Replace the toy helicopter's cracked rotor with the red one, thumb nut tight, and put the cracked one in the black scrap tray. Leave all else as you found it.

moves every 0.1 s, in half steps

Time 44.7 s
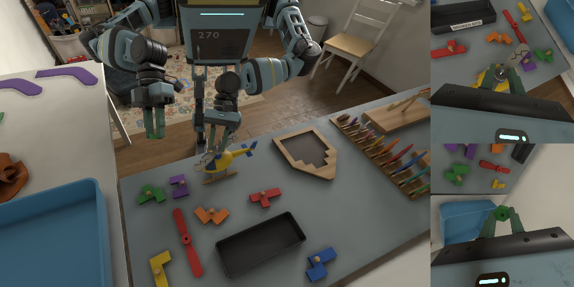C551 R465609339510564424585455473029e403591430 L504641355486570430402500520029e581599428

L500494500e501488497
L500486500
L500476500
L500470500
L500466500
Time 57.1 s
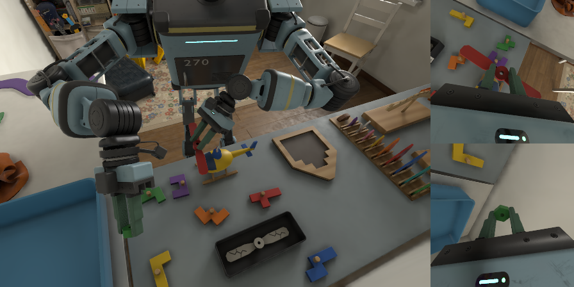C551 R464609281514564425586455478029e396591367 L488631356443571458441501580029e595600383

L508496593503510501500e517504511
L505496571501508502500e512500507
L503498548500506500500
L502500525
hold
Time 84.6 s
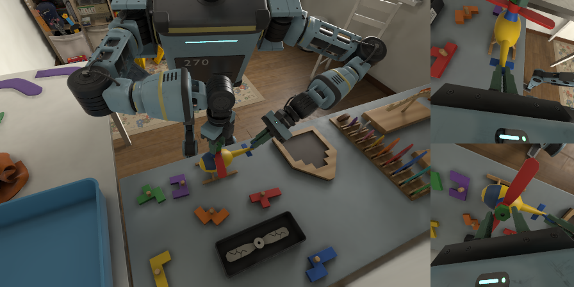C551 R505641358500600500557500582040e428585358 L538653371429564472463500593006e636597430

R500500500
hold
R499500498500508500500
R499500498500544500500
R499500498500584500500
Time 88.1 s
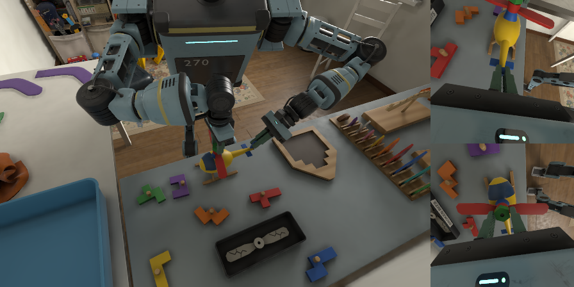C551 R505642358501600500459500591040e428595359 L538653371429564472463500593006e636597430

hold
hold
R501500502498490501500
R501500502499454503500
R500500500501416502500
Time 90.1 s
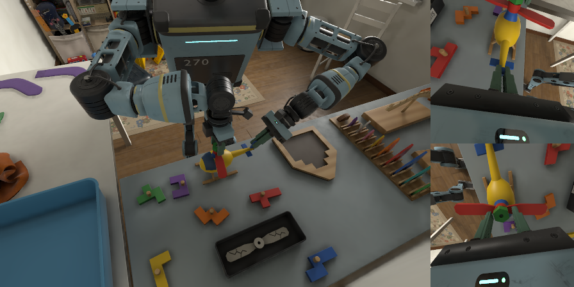C551 R505642358500600500551500414042e428588358 L538653371429564472463500593006e636597430

R500500500501392502500
R500500500501392502500
R500500500501390502500
R500500500500390500500e502488499
R500500500500392500500
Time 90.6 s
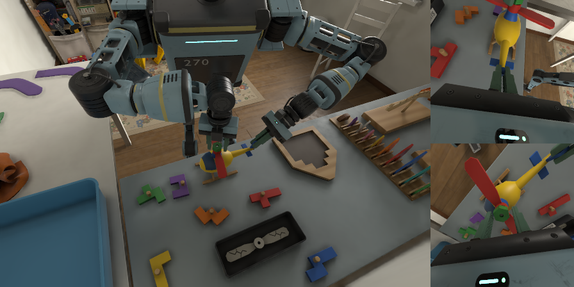C551 R505642358500600500600500497042e428586358 L538653371429564472463500593006e636597430

R500500500501392502500
R500500500501392502500
R500500500501392502500
R500500500500398500500
R500500500500436500500
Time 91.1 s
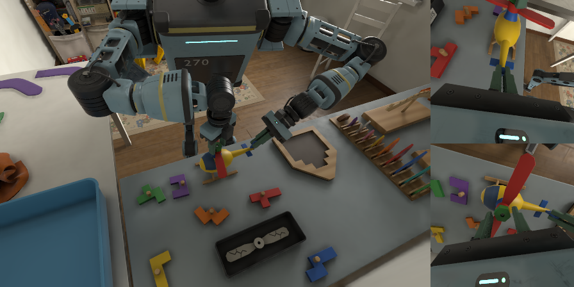C551 R505642358500600500561500580042e428585358 L538653371429564472463500593006e637597430

R500500500
R500500500500496500500
R500500500500500500477
hold
hold
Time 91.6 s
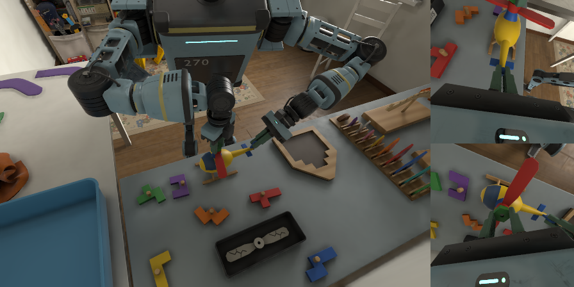C551 R505642358500600500557500582029e428585358 L538653371429564472463500593006e636597430

hold
R499500498500508500500
R499500498500544500500
R499500498498584501500
R500500500500604500500
R500500500499608498500e500498500
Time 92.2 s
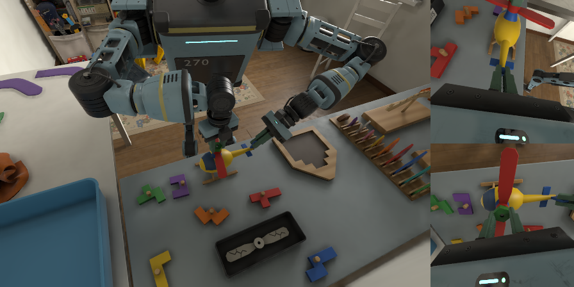C551 R505642358500600500590500543029e428586358 L538653371429564472463500593006e636597430

R500500500499608498500
R500500500499608498500
R502500499499606498500
R502500499499606498500
R502500499497608499500
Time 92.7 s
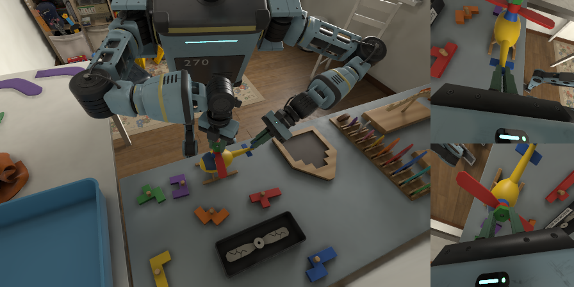C551 R505642358500600501585501448029e428587358 L538653371429564472463500593006e637597431

R502500499497608499500
R502500499497608499500
R502500499496606498500
R502500499496606498500e500500500
R502500499497608499500
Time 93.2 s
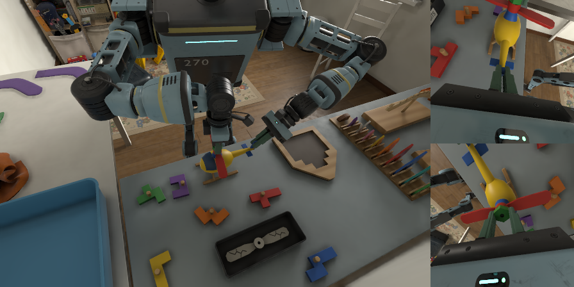C551 R505642358500600501503501400029e428589358 L538653371429564472463500593006e637597431

R502500499497608499500
R501500497496608500500
R501500497496608500500
R501500497496608500500
R501500497496606500500
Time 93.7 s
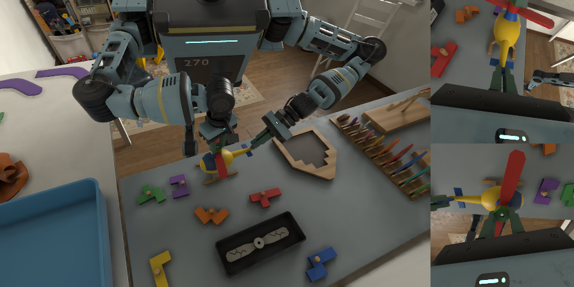C551 R505642358500600501417501444029e428591358 L538653371429564472463500593006e637597431

R499500498496606500500
R499500498497608502500
R498500497498608501500e503502501
R498500497498608501500
R499500498497608502500
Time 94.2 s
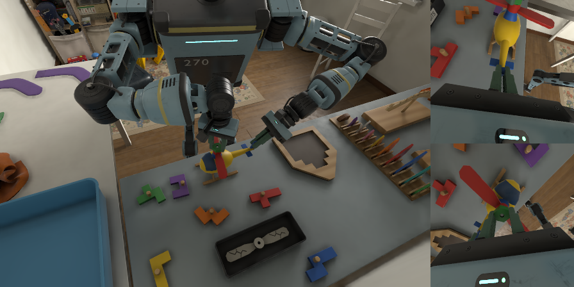C551 R506642358501600501408500538029e428593358 L538653371429564472463500593006e636597430

R499500498498608501500
R499502498498600501500
R496500498498564501500
R496500498498526501500
hold
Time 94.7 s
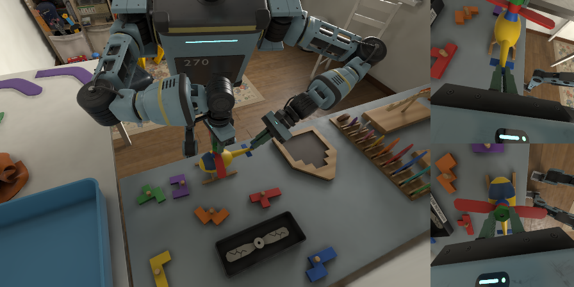C551 R505642359500600501449500586029e428595359 L538653370429564472463500593006e636597430

R500500496
R500500496498508501517
hold
hold
hold
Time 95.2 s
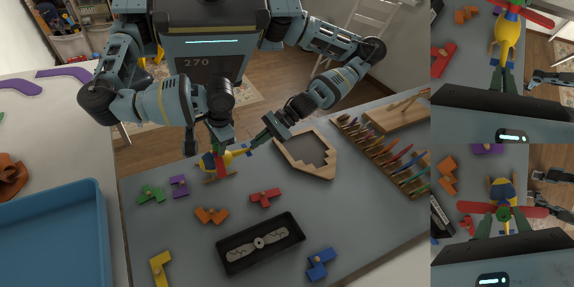C551 R505642358500600500452500588046e428595359 L538653371429564472463500593006e636597430

R500498500 L500500500500500500518
R500478500
R499458503499500498500 L503498501499500498516
R496452505493500493500 L512484504
R493458507485500488500 L523466509500500500506
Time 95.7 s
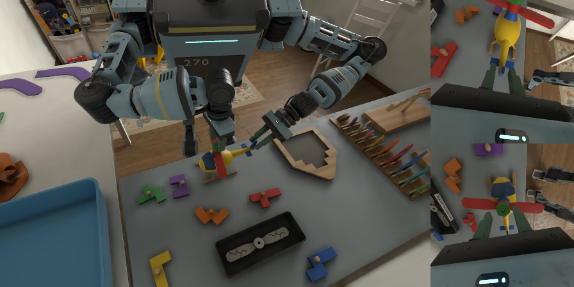C551 R505635358502600498453503588046e427592358 L539651371429565472463500593027e637596432

R494468506480500484500 L532450513
R496476505475500480503 L540440517500500500505
R494480506474500479500 L541440516
R494480506473500477500 L536446515
R493478507474500479500 L527460509
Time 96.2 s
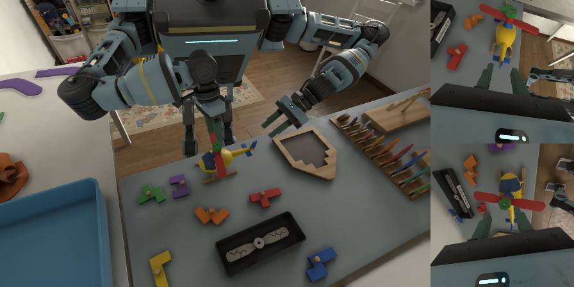C551 R504628360520595476456531584049e418591359 L548637375429564471463500593038e641588445

R493478507474500479500e464496507 L519472507
R494478506477500479500 L509486503
R494482506479500483500 L503496501500500500503
R493486504484500486500
R495492503490500492500
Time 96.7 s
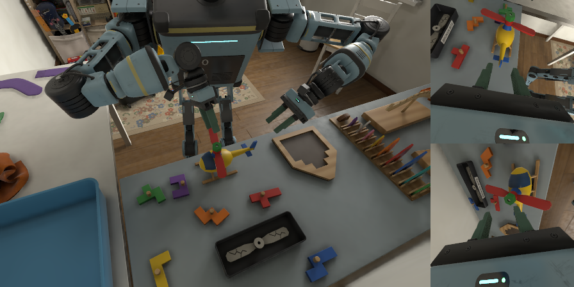C551 R502623362536583458463554576049e410591361 L551633376429564472463500593041e642586448

R498496501495500496500
hold
hold
hold
hold
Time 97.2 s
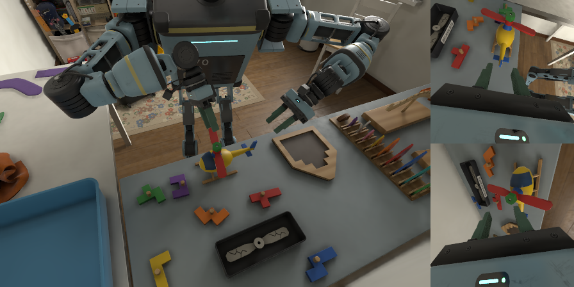C551 R502622362537582456464556575049e409591362 L551633376429564472463500593041e642586448

hold
hold
hold
hold
hold
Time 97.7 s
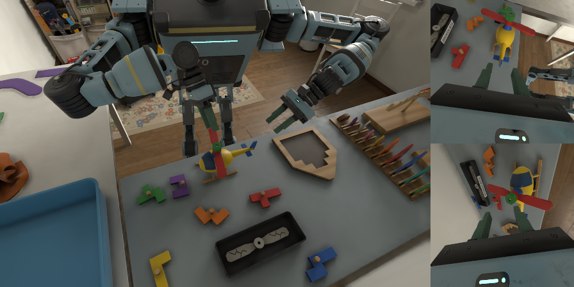C551 R502622362537582457464556575049e409591362 L551633376429564472463500593041e641586448

done
